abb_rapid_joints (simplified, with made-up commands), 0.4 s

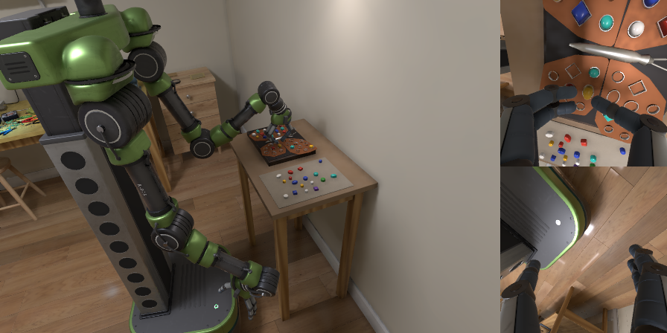R joints 17 0 57 15 -112 24, 256 -248 457, -29 8 -95, 73 -63 -28, 126, tips 0 -75 146, 12 74 147, -12 74 147. L joints 0 13 115 -8 -98 -167, 529 231 834, -16 -5 -99, 94 28 -17, 18, tips 0 19 130, 12 -17 131, -12 -17 131. Torso joints 500. Base. Camera 329 -868 1505, 5 81 -58, 99 -12 -9
T_ROB_R: MoveAbsJ [17.0,0.0,57.2,15.2,-111.8,23.7], v10, fine, tool0;
T_ROB_R: g_MoveTo 126.1;
T_ROB_R: Set_thumb [0.0,-74.8,145.6];
T_ROB_R: Set_index [11.5,73.6,146.7];
T_ROB_R: Set_middle [-11.5,73.6,146.7];
T_ROB_L: MoveAbsJ [0.3,13.3,114.6,-7.9,-98.4,-166.8], v10, fine, tool0;
T_ROB_L: g_MoveTo 18.2;
T_ROB_L: Set_thumb [0.0,18.6,129.7];
T_ROB_L: Set_index [11.5,-16.8,130.7];
T_ROB_L: Set_middle [-11.5,-16.5,130.8];
Set_torso [500.0];
Set_base [0.0,0.0,0.0];

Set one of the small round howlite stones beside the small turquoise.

T_ROB_R: MoveAbsJ [17.1,0.1,57.1,15.2,-111.7,23.7], v10, fine, tool0;
T_ROB_L: MoveAbsJ [-4.5,13.6,114.0,-12.5,-98.2,-160.2], v60, fine, tool0;
T_ROB_L: g_MoveTo 11.9;
T_ROB_L: Set_thumb [0.0,16.1,128.4];
T_ROB_L: Set_index [11.5,-14.7,129.5];
T_ROB_L: Set_middle [-11.5,-14.4,129.6];
Set_base [0.0,-0.1,0.0];
